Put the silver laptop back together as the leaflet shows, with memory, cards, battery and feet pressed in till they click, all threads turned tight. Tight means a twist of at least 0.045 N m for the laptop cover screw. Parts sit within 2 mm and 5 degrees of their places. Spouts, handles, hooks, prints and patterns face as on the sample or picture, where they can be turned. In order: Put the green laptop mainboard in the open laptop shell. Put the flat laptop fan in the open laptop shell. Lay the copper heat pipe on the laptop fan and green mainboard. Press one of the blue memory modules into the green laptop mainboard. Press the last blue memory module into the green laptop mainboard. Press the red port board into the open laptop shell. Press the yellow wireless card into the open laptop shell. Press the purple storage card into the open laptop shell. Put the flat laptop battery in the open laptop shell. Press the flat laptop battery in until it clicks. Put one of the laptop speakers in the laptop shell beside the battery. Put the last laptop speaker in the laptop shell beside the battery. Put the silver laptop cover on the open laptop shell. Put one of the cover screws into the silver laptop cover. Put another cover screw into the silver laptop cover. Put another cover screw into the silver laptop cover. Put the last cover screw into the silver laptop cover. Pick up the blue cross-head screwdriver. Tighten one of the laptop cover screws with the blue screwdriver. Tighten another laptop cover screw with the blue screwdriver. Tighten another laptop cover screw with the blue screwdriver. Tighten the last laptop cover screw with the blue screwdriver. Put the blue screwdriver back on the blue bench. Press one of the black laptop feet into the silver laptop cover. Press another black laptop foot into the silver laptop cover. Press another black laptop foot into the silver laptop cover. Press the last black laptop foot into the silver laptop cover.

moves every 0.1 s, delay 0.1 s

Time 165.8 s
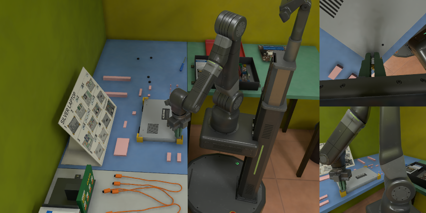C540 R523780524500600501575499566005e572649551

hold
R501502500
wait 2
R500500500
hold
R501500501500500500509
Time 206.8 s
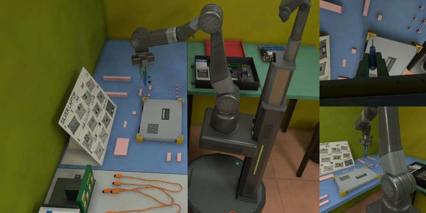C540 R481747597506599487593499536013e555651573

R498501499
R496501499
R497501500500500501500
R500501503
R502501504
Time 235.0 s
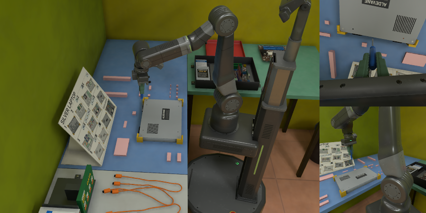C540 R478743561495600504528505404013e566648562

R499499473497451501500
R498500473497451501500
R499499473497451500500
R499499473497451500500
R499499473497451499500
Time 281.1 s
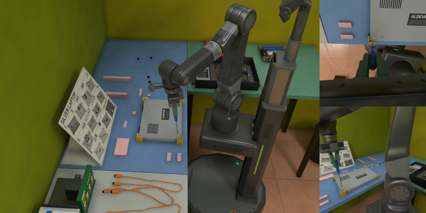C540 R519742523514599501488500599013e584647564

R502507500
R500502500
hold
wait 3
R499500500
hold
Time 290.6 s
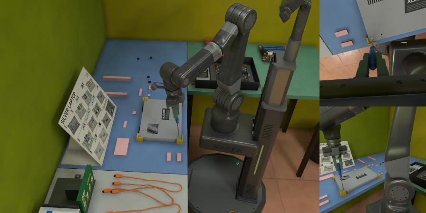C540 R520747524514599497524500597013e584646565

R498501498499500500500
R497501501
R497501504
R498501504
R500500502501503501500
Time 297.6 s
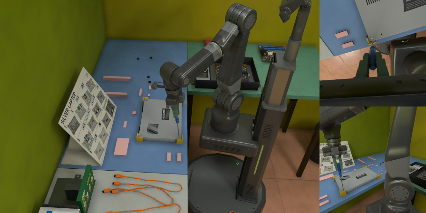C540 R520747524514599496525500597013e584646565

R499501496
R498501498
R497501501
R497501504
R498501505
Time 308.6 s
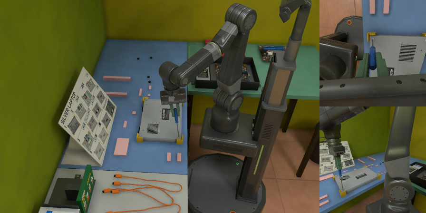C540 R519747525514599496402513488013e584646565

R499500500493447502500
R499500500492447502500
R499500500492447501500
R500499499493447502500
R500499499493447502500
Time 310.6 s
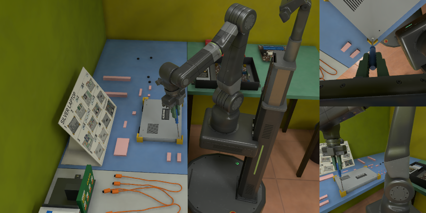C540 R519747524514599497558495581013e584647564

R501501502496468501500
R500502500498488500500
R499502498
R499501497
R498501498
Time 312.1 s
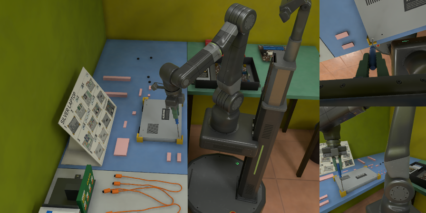C540 R520748524514599497529499596013e584647564

R499500500505538498500
R499500500506548498500
R500500500507551498500
R500500500508553499500
R499500500508554498500
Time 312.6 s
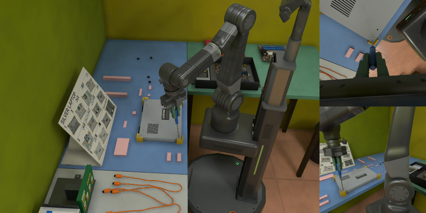C540 R519748524514599496586490550013e583647564

R499500500507554498500
R499500500507554498500
R499500500507554498500
R499500501507554498500
R500500501507553498500
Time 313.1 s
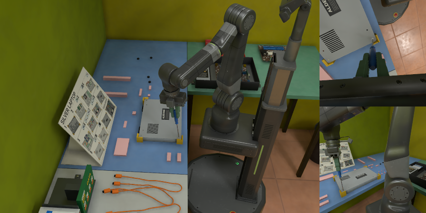C540 R519748524514599497587486454013e583647564

R500500501507553498500
R500500501507554498500
R500500501507554498500
R500500501507554498500
R500500501507554498500
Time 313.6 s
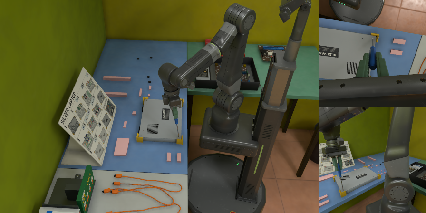C540 R518748524514599497509495400013e583647564

R500500501507554498500
R501500501507554498500
R501500501507553498500
R501500501507553498500
R501500501507554498500
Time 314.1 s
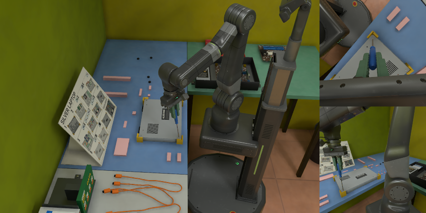C540 R519748525514599497422509438013e583647564

R501500501507554498500
R501500500507554498500
R501500500507550498500
R501498500504530499500
R501496500500505500500
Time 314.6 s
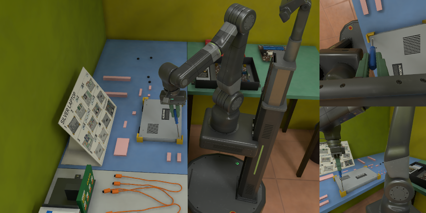C540 R519748525514599497405515528013e583647564

R500496500496477501500
R499498500494457502500
R499500501493449502500
R499500500493447502500
R499500500492447502500
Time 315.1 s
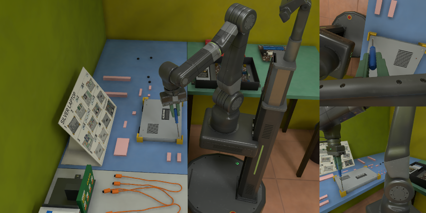C540 R519747525514599496406512469013e584647564

R499500500492447502500
R500500500493447502500
R500499500493447502500
R500499500493447502500
R500500500493447502500
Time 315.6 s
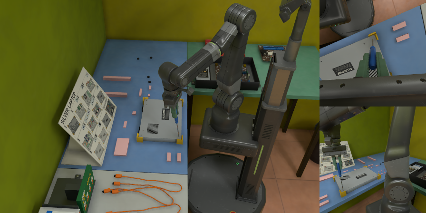C540 R519747524514599496474500404013e584647564

R500500499493446502500
R500500499492446501500
R500499500492447501500
R501499500492447502500
R501499500493447502500
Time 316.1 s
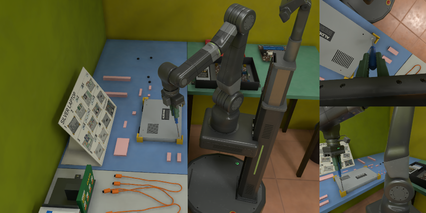C540 R518747524514599496566488426013e583647564

R501500500493447502500
R501500500492446502500
R502500501492446502500
R501499501492447502500
R501500501492447502500
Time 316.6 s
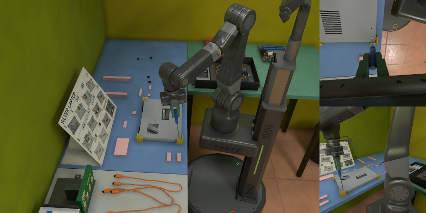C540 R519747524514599497598487516013e584647564

R501500501492447502500
R501500501493447502500
R501499502493447502500
R502500502493450502500
R501501502495468501500
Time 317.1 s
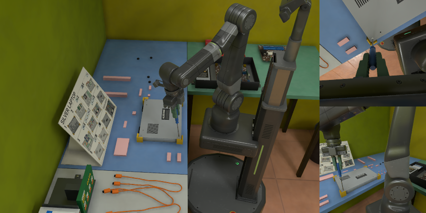C540 R520747524514599497542497591013e584647564

R500502501
R499502498
R499501496500500500500
R498501498
R497501501
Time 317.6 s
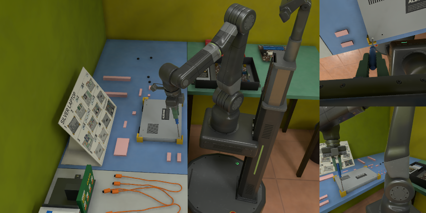C540 R519748524515599498523499597013e583647564

R497501504
R499500505
R501500502500504502500
R502500499502507502500
R501500498502505501500
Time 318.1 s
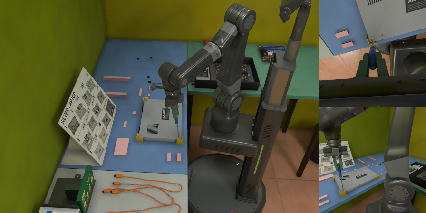C540 R519748525514599496527500596013e584647564

hold
hold
hold
R500500500502519500500
R500500500505538499500
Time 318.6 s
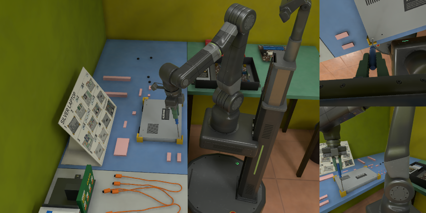C540 R519748524514599497532499595013e584647564

R500500500506548498500
R499500500507549498500
R500500500505538499500
R500500500504525499500
R500500500503519499500
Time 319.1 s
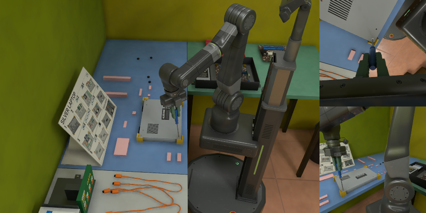C540 R519748524514599497589489545013e583647564

R500500500502518499500
R500500501502518500500
R500500500502520499500
R499500500504532499500
R499500500506545498500
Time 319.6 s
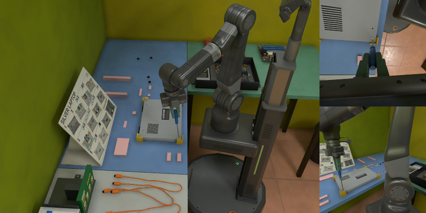C540 R519748524514599497599486509013e583647564

R499500501507552498500
R500500501507552498500
R500500501506540499500
R500500500504526499500
R500500501502519499500
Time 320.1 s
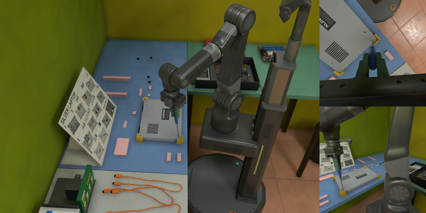C540 R519748524514599497573488433013e583647564

R500500501500500500500
hold
hold
hold
hold
R500500500501503500500
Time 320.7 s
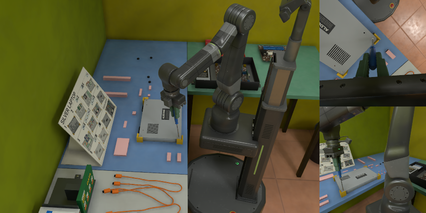C540 R519748524514599497571488431013e583647564

R500500501503521499500
R500500501505540499500
R500500501507550499500
R500500501499496500500
hold
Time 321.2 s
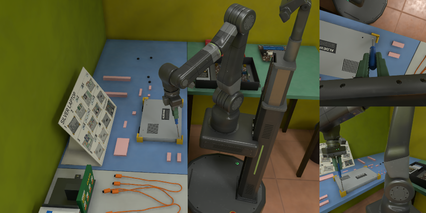C540 R519748524513599497529493405013e583647564

hold
hold
hold
R500494500501496500500
R500488501500494500500
R500482505500495500500
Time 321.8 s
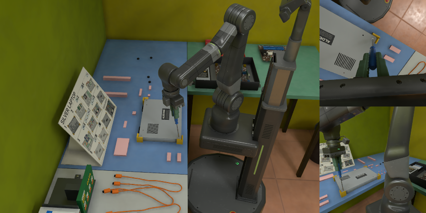C540 R519748524514599497552490415013e583647564

R501483511500496500500
R502492526499495501500
R503497542498492501500
R503499552498490502500
R503499554499490502500
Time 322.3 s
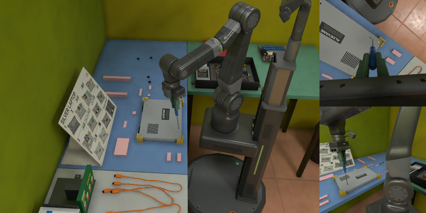C540 R519742534513599496561489421013e590647569

R503500554499490502500
R503500553499489501500
R503500554499489501500
R504500554499490501500
R505500554499490501500
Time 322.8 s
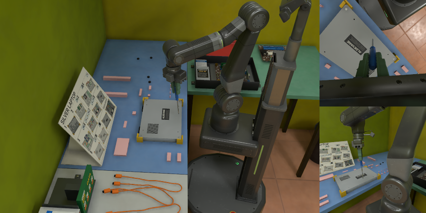C540 R521742563511599495575488435013e599647569

R505500553499489501500
R505501549499490501500
R504502543499492501500
R503506529499494501500
R501509514
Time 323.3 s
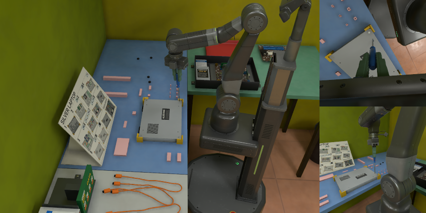C540 R524742589510599493586488450013e598647565

R500507504
hold
hold
hold
R501504500
R503507501
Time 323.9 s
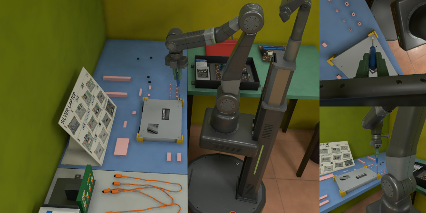C540 R524745593509599493587488452013e595647565

R502507501
R501504500
R499502497
R498501495
R497501498
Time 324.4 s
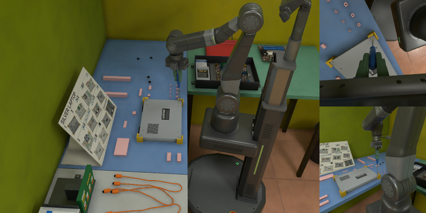C540 R525747593510599493587488452013e595647565

R497501502499500500500
R498501504
R499501504
R501500502501503501500
R502501499502506501500
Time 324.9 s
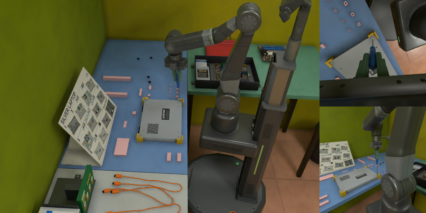C540 R524748593511599492587487452013e593647565

R502501498502505500500
hold
hold
hold
R500501500502518498500
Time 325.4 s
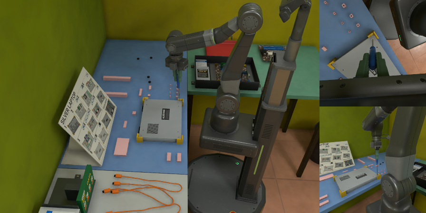C540 R524748593510599493584488447013e594647565

R500501500504537497500
R500501500505547496500
R500501501505551496500
R500501501505553496500
R500501501505553496500
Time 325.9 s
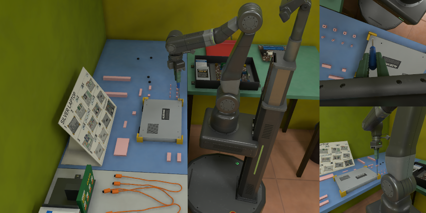C540 R524748593510599493526491404013e594647565

R500501501506553496500
R500501501505553496500
R501501501505553496500
R501501500505553496500
R501500500506553496500
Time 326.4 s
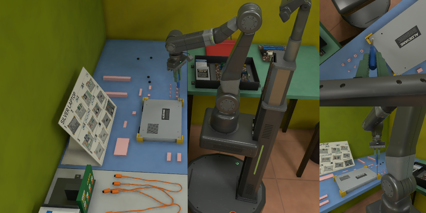C540 R524748594510599493435501424013e593647565

R501501500505553496500
R501501500505553496500
R501500500505553496500
R501500500505553496500
R501500500505553496500
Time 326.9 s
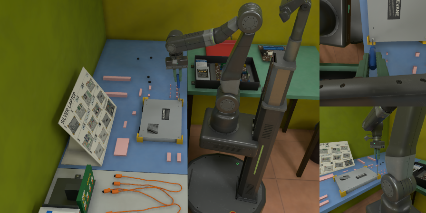C540 R525748594510599493401511512013e594647565

R501500499505552496500
R501500499506552496500
R501500499506553496500
R501500500505549497500
R500498500503529498500
